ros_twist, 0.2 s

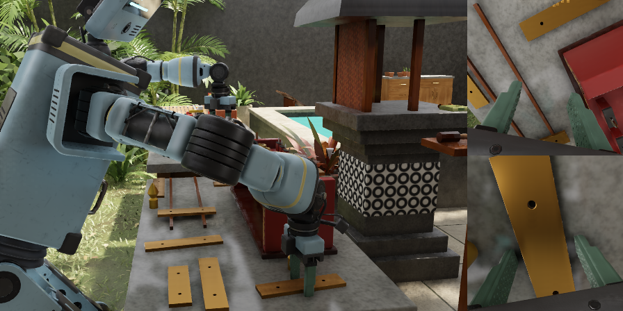R 426 -462 12, 0 1 -100, -24 -97 -1, 66. L 618 297 240, 0 0 -100, 50 -86 1, 53. Base. Camera -147 -1200 506, 47 86 -22, 88 -48 -1

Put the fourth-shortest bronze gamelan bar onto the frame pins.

right_twist: {linear: {x: 0.000, y: 0.000, z: 0.000}, angular: {x: -0.01, y: 0.00, z: -0.02}}
right_gripper: {position: 0.026}
left_twist: {linear: {x: 0.000, y: 0.000, z: 0.000}, angular: {x: 0.00, y: 0.00, z: 0.00}}
left_gripper: {position: 0.053}
cmd_vel: {linear: {x: 0.000, y: 0.000}, angular: {z: 0.00}}
